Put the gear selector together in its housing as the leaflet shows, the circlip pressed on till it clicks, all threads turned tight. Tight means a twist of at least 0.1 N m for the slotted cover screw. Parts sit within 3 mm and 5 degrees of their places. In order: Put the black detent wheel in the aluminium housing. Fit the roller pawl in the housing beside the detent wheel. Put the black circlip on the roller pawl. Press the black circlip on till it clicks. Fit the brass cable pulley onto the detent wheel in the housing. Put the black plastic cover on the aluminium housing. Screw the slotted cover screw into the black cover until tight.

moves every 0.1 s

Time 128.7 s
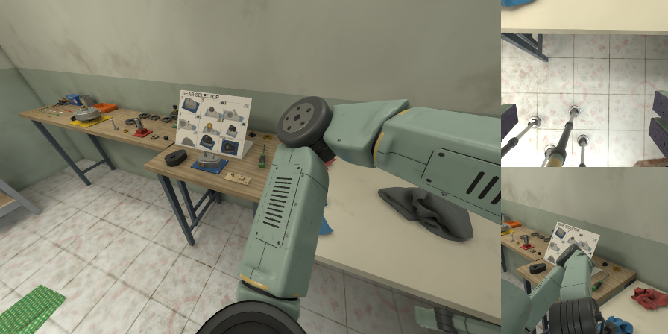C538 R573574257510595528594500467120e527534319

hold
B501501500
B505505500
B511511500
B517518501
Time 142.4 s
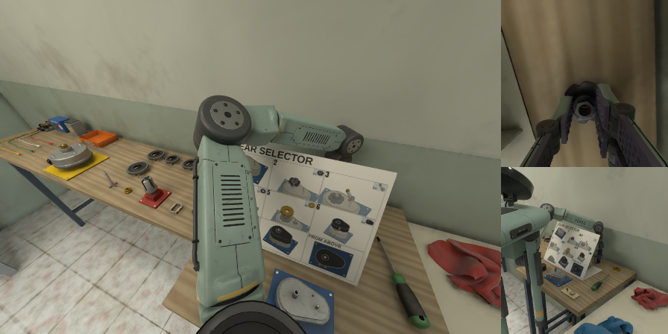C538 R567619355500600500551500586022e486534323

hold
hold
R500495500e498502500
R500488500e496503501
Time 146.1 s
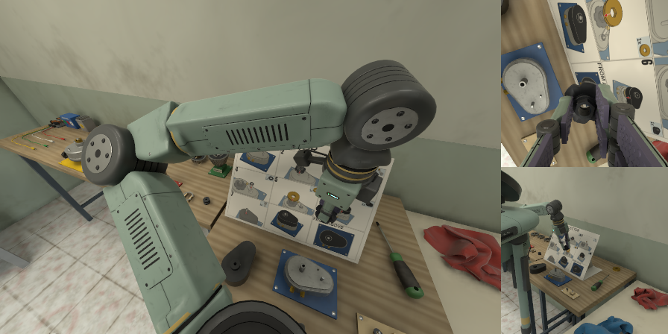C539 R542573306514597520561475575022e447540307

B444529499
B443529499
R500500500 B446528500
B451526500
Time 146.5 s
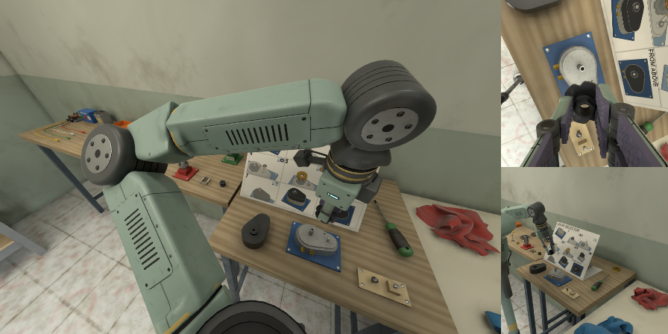C538 R542573306514597521561475575022e448540308

B460521500
B471515500
B483509500
hold
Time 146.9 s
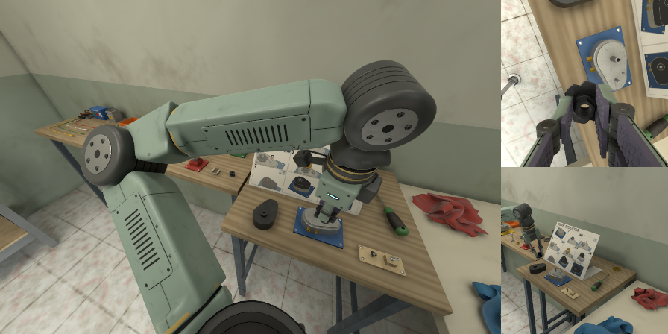C538 R542573307514597521561475575022e448540308

hold
hold
hold
hold
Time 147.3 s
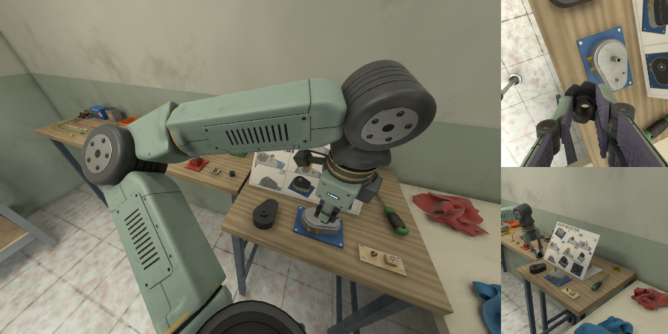C538 R542573306514597521561475575022e448540308

hold
hold
R504505505499500501500
R508511512497499502500
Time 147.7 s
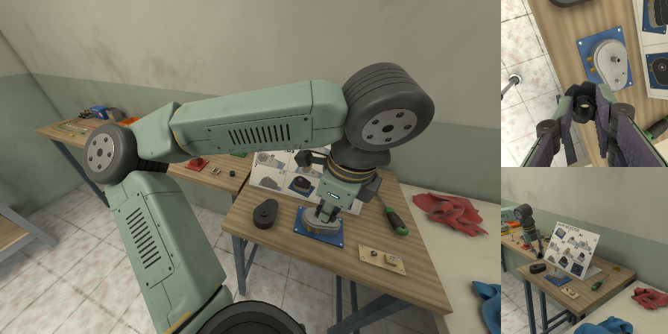C538 R543574308513597520561476575022e448540308

R516522522494498504500
R521529530491498505500
R526535536490497506500e532509526
R525536537491497506500
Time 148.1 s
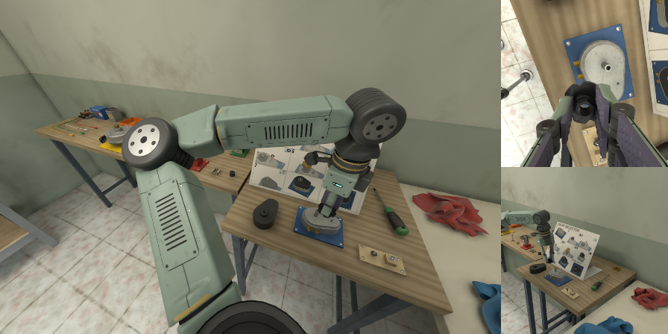C538 R551587321505600506560492580022e458542316

R521532530493498505500
R515526522495498504500
R508517511
R503510504
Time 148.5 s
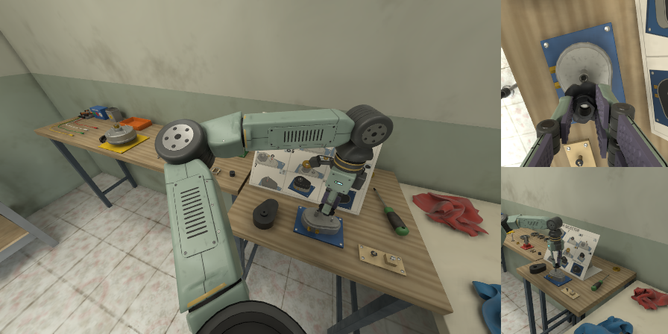C538 R557596328500600500558500581022e467545322

R501505500
R500503500
R500502500
hold
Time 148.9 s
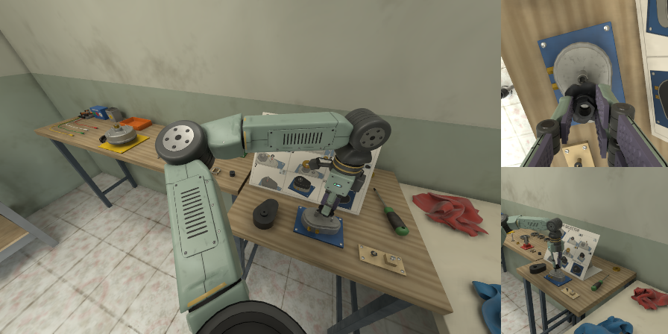C538 R557598329500600500558500581022e467546323

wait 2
R499500500
R497501501
R496501502
R495502503499501500500
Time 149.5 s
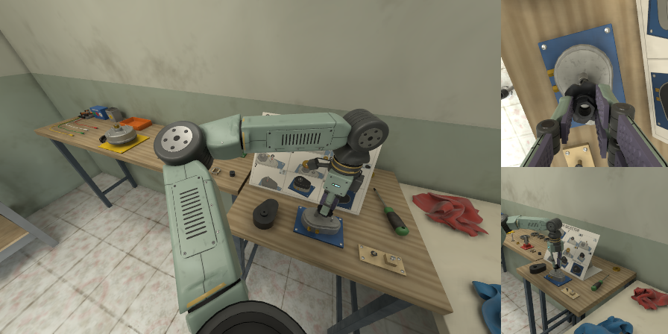C538 R556599329500600500558500581022e466547323

R495502503
R495502503
R496502502
R496502502
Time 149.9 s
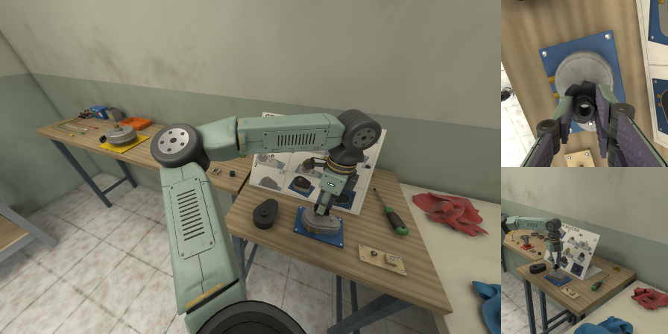C538 R554600330500600500559500581022e464548322

R495502502
R495501503
R497502502500501500500
R499504501
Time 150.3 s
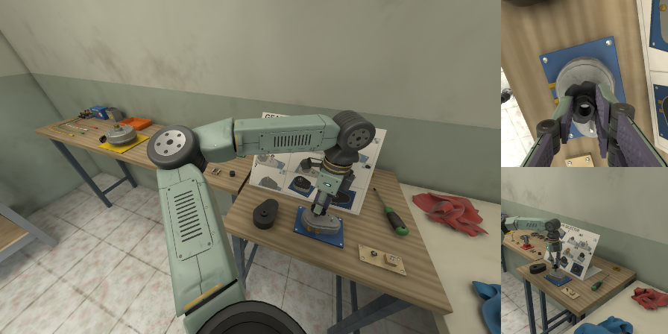C538 R552600331500600499559500581022e463548322

R500506500
R500506500
R500500500
hold
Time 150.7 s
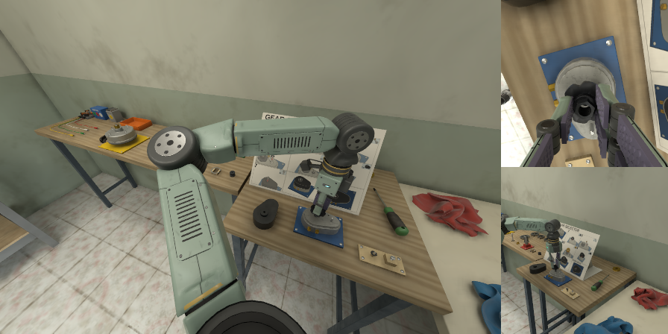C538 R552601331500600500560500580022e463549322

hold
hold
hold
hold
R500500501
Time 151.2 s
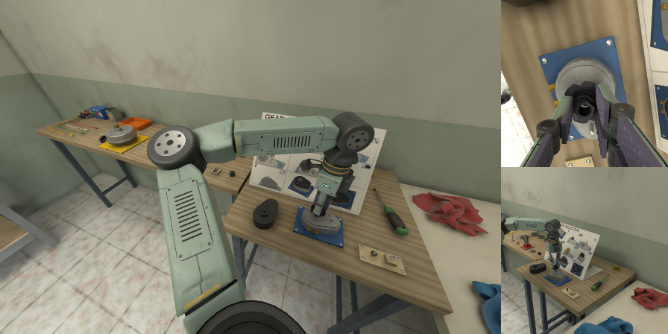C538 R552601331500600500560500580022e463549322

hold
R500500501500499500500
R500500500
R500500500
hold
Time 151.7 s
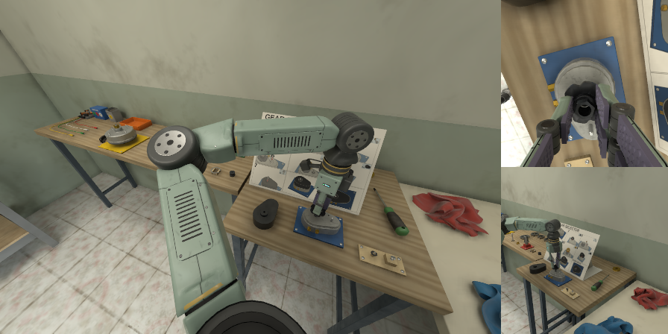C538 R552601331500600500559500581022e463549322

R500501501
hold
R500502500
R500504500
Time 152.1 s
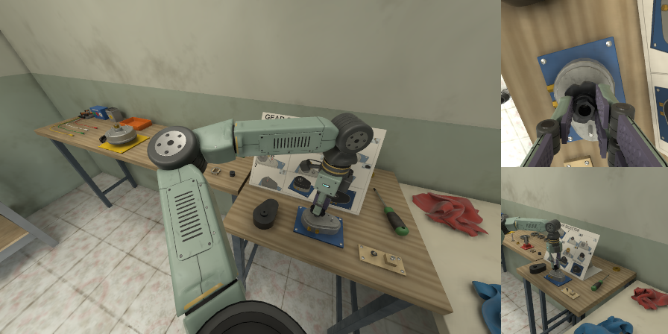C538 R552602331500600500559500581022e463549322

R500506500
R500506500
R500506500
R500506500
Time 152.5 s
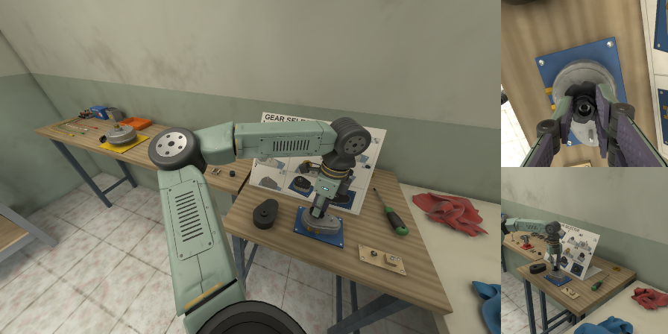C538 R552604332500600500559500581022e463550322

R500507500
R500500500
hold
hold
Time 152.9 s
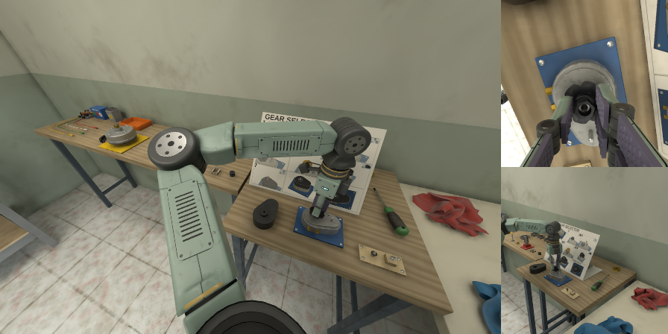C538 R552604331500600499559500581022e462550322

hold
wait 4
R500501500500501500500
hold
R500501499
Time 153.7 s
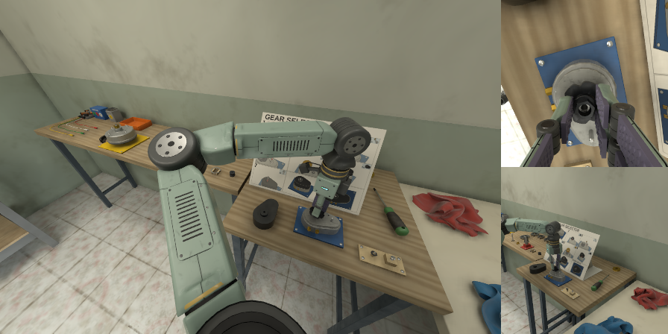C538 R552604332500600500560500580022e462550322

hold
hold
R500501500
R500503500
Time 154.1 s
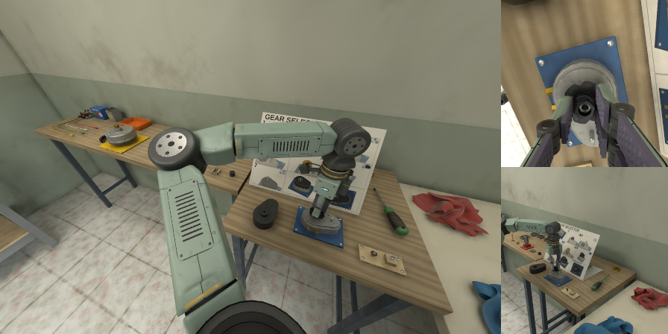C538 R552605331500600500560500580022e462550322

R500504500
R500505500
R500506500
R500506501
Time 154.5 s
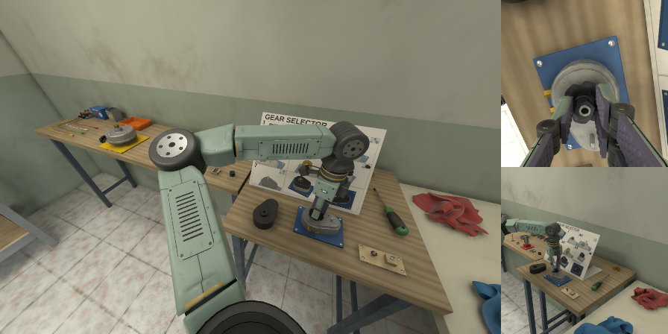C538 R552607331500600499560500580022e462551322

hold
R500501500
hold
hold
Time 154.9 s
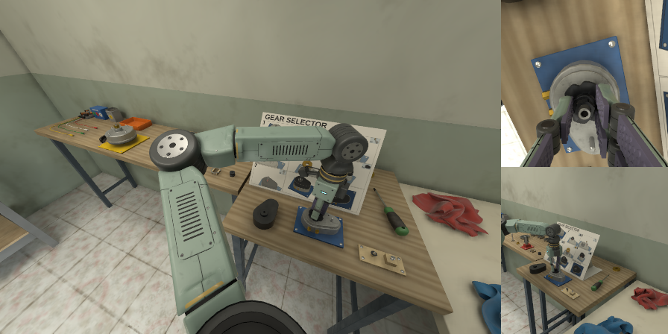C538 R552608331500600500560500580022e462551323

R500501500500500500510
R500501500500500500509
hold
hold
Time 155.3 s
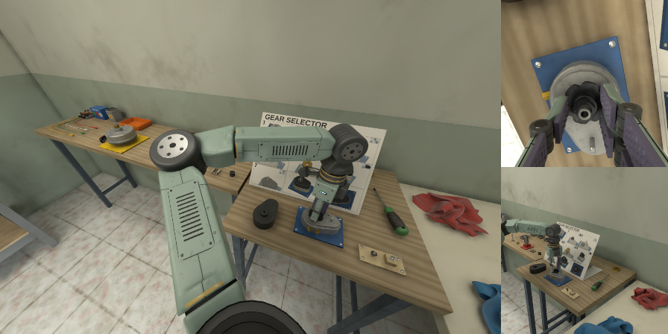C538 R552608331500600500560500580031e462551323

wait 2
R500498500
R500493500
R500485500
R500478500501501500500
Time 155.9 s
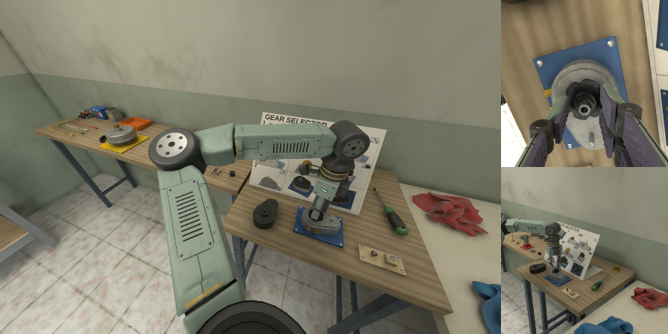C538 R552605331500600500560500580031e462550322

R501471500503504498500
R503465501508509496500
R505462502513516493496e491492492
R507460503518522492500e488496492
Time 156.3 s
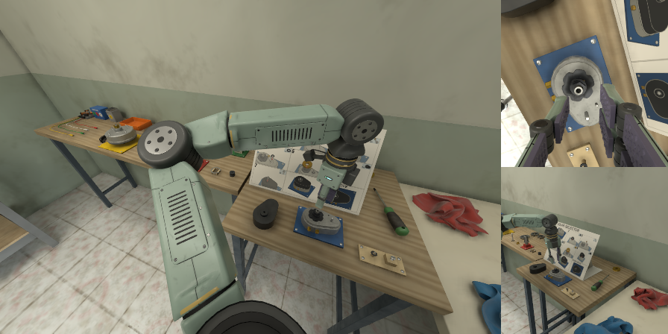C538 R553591332506599510569488571029e460545319

R508457504521528493500e489497492
R509452504523534497500e494496494
R511447503521537502500
R512441503517540507500
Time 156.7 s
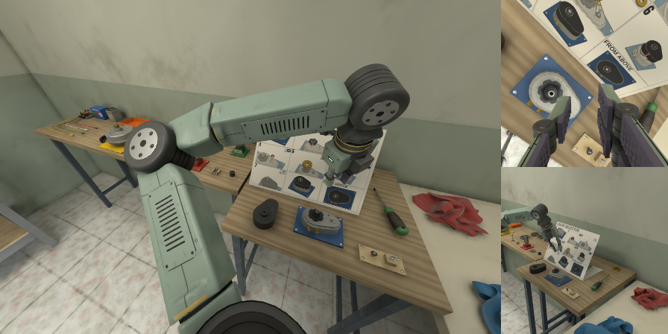C538 R557571333522592533591469526027e458543317

R512441503514540511500
R510447503512536512500
R508458502510528510500
R506469501508520507500e514492502
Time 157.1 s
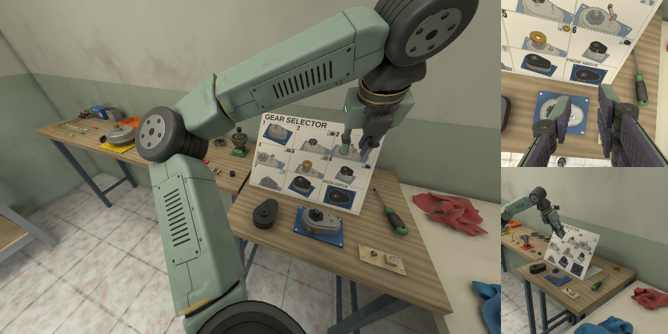C538 R561549334526589537595484473027e465536317

R504482501506512504500
hold
hold
R500501500500500500500
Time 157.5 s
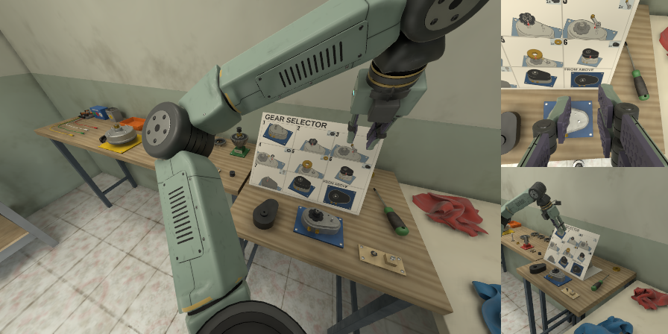C538 R562544335527588539592489462027e468535317

hold
R500500500
B503500500
B513501500
B527503499
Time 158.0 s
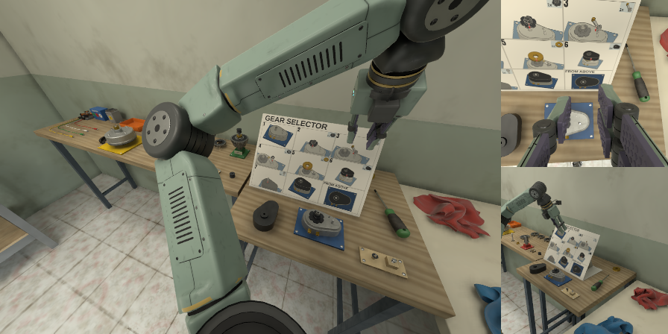C538 R562544335527588539592489462027e468535317

B540504499
B551505499
B559505499
B563505499
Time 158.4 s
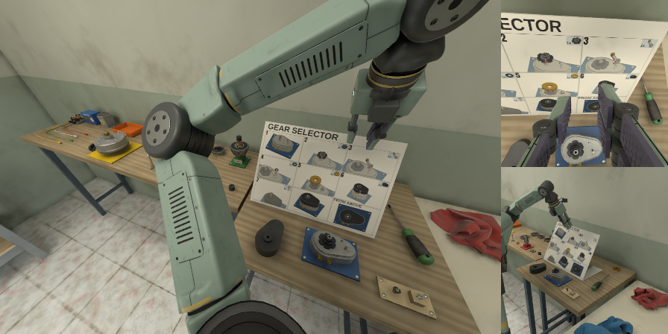C538 R562544335527588539592489462027e468535314

B564505499
B560506499
B552505499
B544504499
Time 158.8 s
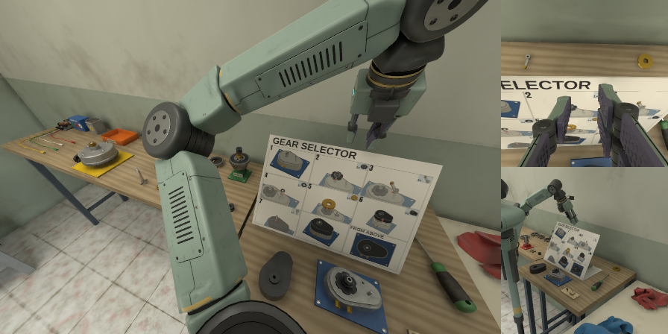C538 R562544334527588539592489462027e468535315

B532503499
B519502499
hold
hold
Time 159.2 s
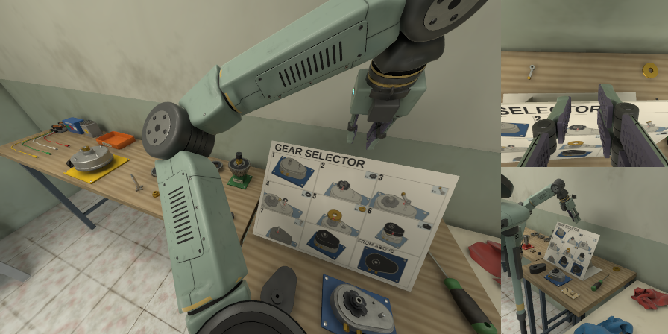C538 R562544335527588538592489462027e468535317

hold
hold
hold
hold
hold
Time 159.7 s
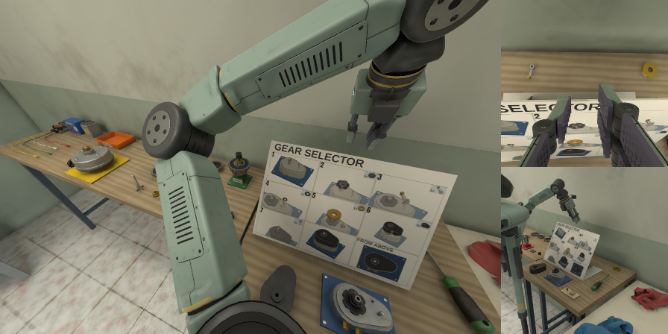C538 R562544335527588539592489462027e468535317

R497501506499496499500
R494501515497492498500
R488502529496484495500
R482502542495476492500
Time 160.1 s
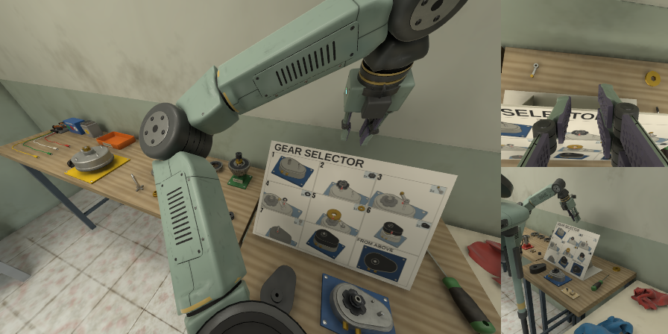C538 R560544341525589539595484474027e466536317

R478503551496471490500
R477503554498468489500e490505498
R479508551498469489500
R481514547496469490500
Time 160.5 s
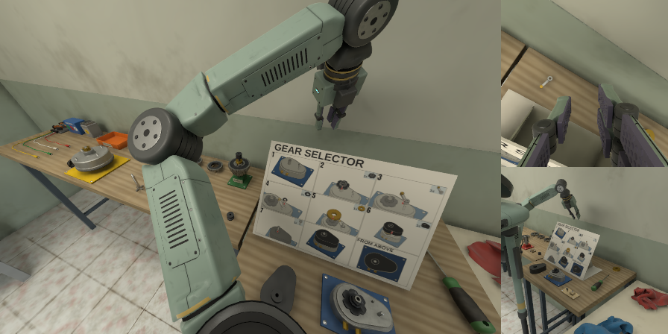C538 R550546362520587544594469517027e462538316

R486524536491470492500
R491534526485470493500
R495546518478468496500
R497553512474468499500
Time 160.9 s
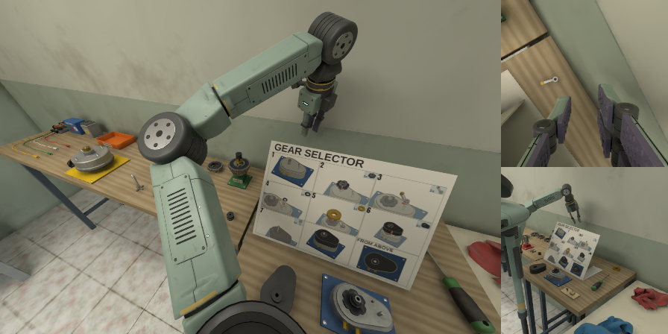C538 R546560374511594532573470562027e465541319

R499556508476468500500e522520519
R499555507481469501500
R499554504486470501500
R499551503491473502500
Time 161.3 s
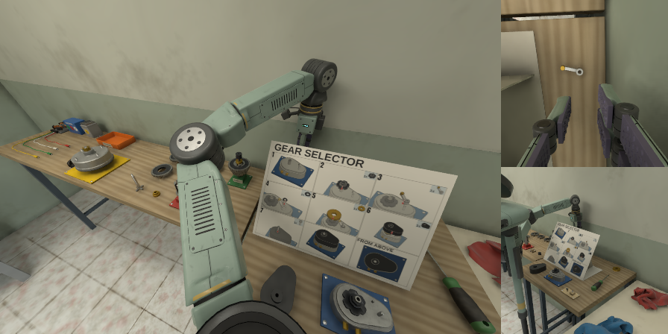C538 R545584377502600505536495593027e472550326

R500546501495479502500
R500539500497485501500
R500527500499492500500
R500514500
